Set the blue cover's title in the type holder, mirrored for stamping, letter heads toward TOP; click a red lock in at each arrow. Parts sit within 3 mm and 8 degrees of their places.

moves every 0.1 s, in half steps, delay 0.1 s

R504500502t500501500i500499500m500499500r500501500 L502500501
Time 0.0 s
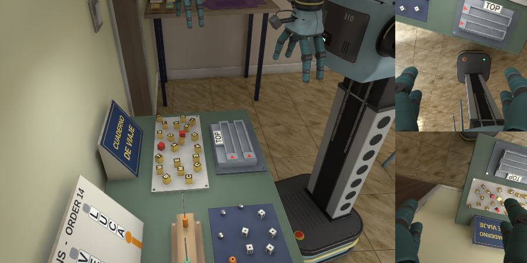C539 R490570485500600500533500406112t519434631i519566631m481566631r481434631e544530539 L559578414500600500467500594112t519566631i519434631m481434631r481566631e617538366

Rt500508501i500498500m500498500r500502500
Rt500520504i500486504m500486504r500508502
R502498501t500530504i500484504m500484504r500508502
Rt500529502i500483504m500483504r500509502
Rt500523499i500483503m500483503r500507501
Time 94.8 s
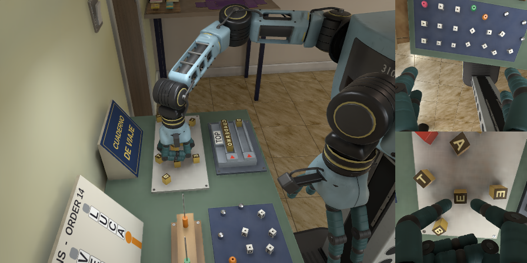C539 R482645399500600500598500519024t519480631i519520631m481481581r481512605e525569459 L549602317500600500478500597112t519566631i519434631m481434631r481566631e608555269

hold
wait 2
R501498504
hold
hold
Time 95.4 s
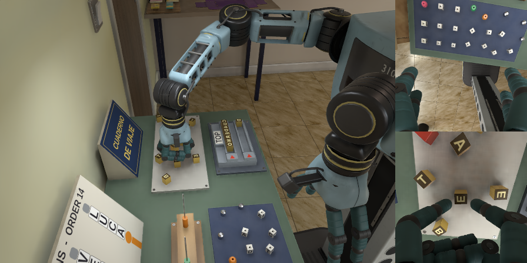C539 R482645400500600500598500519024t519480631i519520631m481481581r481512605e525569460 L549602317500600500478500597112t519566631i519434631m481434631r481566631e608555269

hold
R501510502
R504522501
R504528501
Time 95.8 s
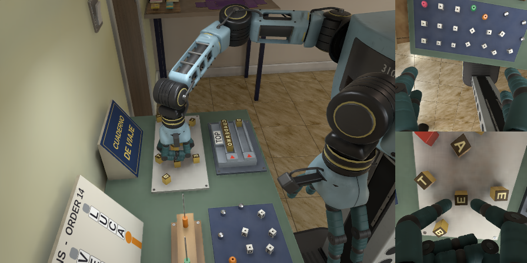C539 R482646400500600500598500519024t519480631i519520631m481481581r481512605e525570460 L549602317500600500478500597112t519566631i519434631m481434631r481566631e608555269

R504526501
R501516502
hold
hold
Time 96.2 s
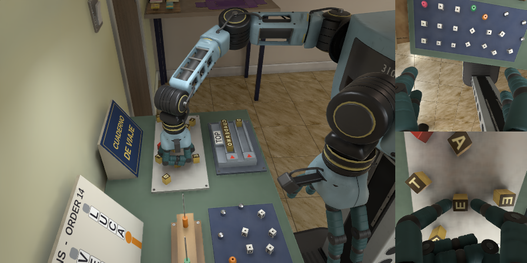C539 R482650400500600500598500519024t519480631i519520631m481481581r481512605e525571459 L549602317500600500478500597112t519566631i519434631m481434631r481566631e608555269

hold
Rt500504500i500495500
hold
hold
Rt500502500
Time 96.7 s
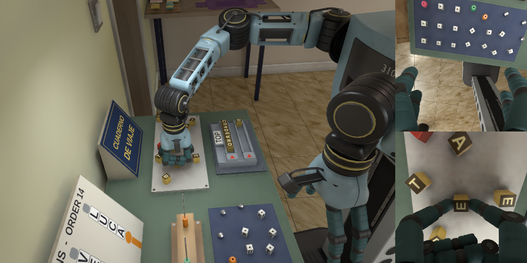C539 R482650400500600500598500519016t519484632i519517632m481481581r481512605e525571459 L549602317500600500478500597112t519566631i519434631m481434631r481566631e608555269

Rt500503500i500497500
Rt500504500i500495501
Rt500505499i500494500
Ri500493500
Rt500505498i500492498
Ri500491496
hold
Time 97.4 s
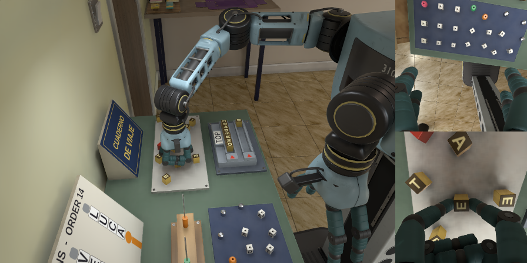C539 R482650400500600500598500519015t519485631i519516633m481481581r481512605e525571459 L549602317500600500478500597112t519566631i519434631m481434631r481566631e608555269

hold
hold
R503488503500498500500
R508474507500490500500
R530456519500462500500
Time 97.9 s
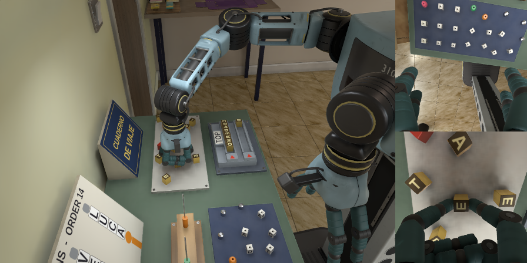C539 R482649400500600500598500520015t519485631i519516632m481481581r481512605e525571460 L549602317500600500478500597112t519566631i519434631m481434631r481566631e608555269

R554444535500428500500
R579442557500394500500
R591448571501372498500
R597466579501360498500e543478601
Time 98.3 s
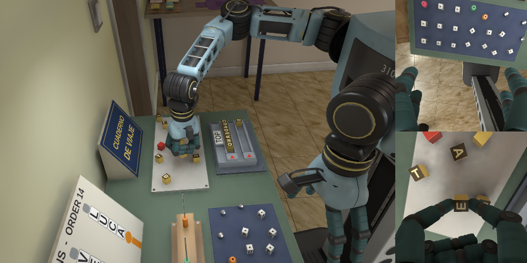C539 R491640406499600500580501560015t519485631i519516632m481481581r481512605e529565474 L549602317500600500478500597112t519566631i519434631m481434631r481566631e608555269

R596482583501356498500
R591496586501356498500
R587500587501356496500
R583500585503356497500
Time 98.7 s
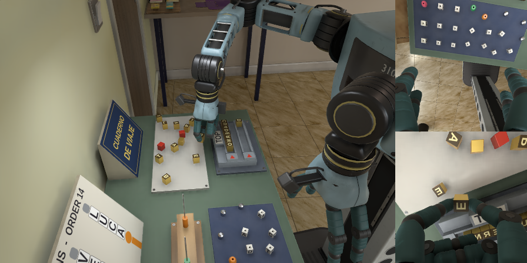C539 R507637420499600499507501600015t519485631i519516632m481481581r481512605e539564491 L549602317500600500478500597112t519566631i519434631m481434631r481566631e608555269

R579500584502356499500e574512581
R573500583501356498500e578512573
R570500579501356498500
R566502574501356498500
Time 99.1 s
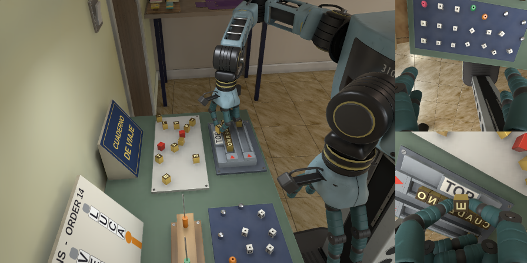C539 R520637435499600499429500570015t519485631i519516632m481481581r481512605e553567505 L549601317500600500478500597112t519566631i519434631m481434631r481566631e608554269

R562504566502364499500
R548504550502392499500
R532502533502426499500
R516502515501462498500
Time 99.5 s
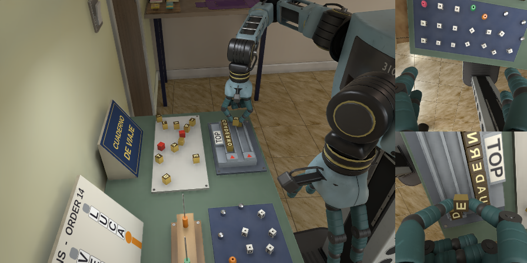C539 R530637446499600500400499503015t519485631i519516632m481481581r481512605e566571513 L549601318500600500478500597112t519566631i519434631m481434631r481566631e608554269

R507500506501484498500
R503500503
hold
hold
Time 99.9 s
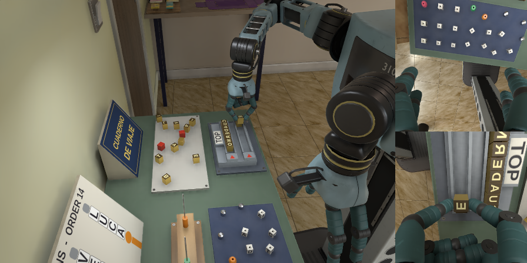C539 R531638447500600500400500491015t519485631i519516632m481481581r481512605e567571513 L549602317500600500478500597112t519566631i519434631m481434631r481566631e608554269

hold
hold
R502500499
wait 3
R502506499
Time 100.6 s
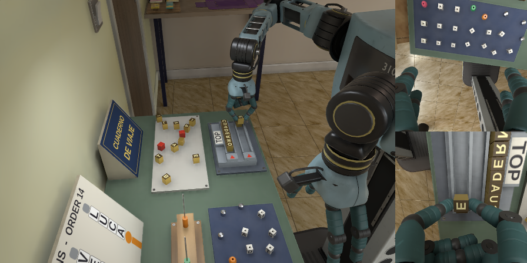C539 R531638447500600500400501491015t519485631i519516632m481481581r481512605e567571513 L549602317500600500478500597112t519566631i519434631m481434631r481566631e608554269

R502514501
R502522501
R501524502
R501524502
